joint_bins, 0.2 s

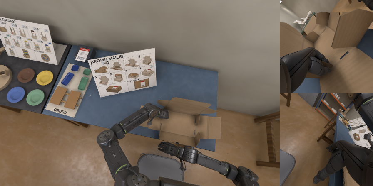R joints 23 27 -78 121 27 -61 3, 246 59 23, 0 0 -100, 17 99 0, 81, tips 13 -10 103, 18 89 104, 3 89 105, -10 90 102, -24 88 86. L joints 33 41 -58 94 74 -52 -55, 462 117 15, 15 1 -99, -7 100 0, 0, tips 11 -32 105, 17 -43 104, 3 -44 104, -11 -44 103, -25 -43 92. Torso joints 784. Base. Camera 191 230 1098, 35 7 -93, 21 -98 1

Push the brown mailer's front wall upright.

138 127 131 130 139 124 129 255 128 128 128 128 128 128 128 128 128 128 128 128 128 128 128 128 128 128 128 128 128 128 2 128 128 128 128 128 128 128 128 128 128 128 128 128 128 128 127 128 128 128
